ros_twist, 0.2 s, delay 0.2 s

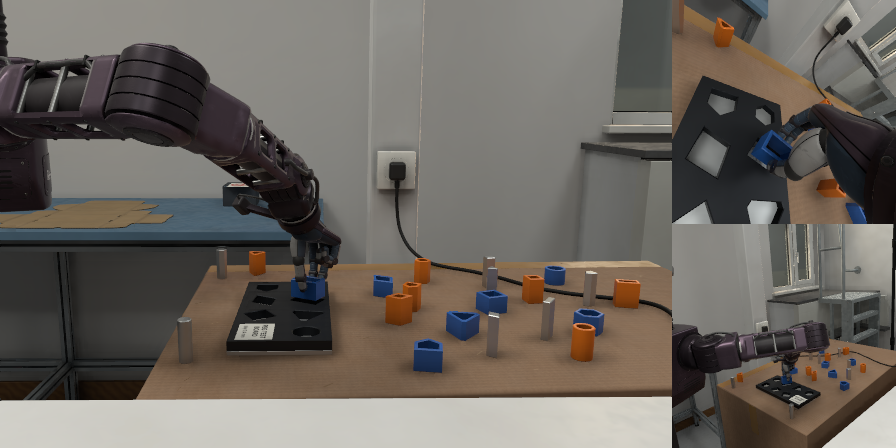R 495 -195 53, 0 1 -100, 79 62 0, 25, tips 12 18 105, 20 56 105, 5 57 105, -8 35 48, -18 34 43. Base. Camera 159 -1057 321, 40 90 -19, 91 -40 1

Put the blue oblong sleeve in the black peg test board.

twist: {linear: {x: -0.006, y: -0.001, z: -0.024}, angular: {x: 0.00, y: 0.00, z: 0.00}}
gripper: {position: 0.011}
thumb: {thumb_x: 0.000, thumb_y: 0.000, thumb_z: 0.000}
index: {index_x: 0.000, index_y: 0.000, index_z: 0.000}
middle: {middle_x: 0.000, middle_y: 0.000, middle_z: 0.000}
ring: {ring_x: 0.000, ring_y: 0.000, ring_z: 0.000}
little: {little_x: 0.000, little_y: 0.000, little_z: 0.000}
cmd_vel: {linear: {x: 0.000, y: 0.000}, angular: {z: 0.00}}
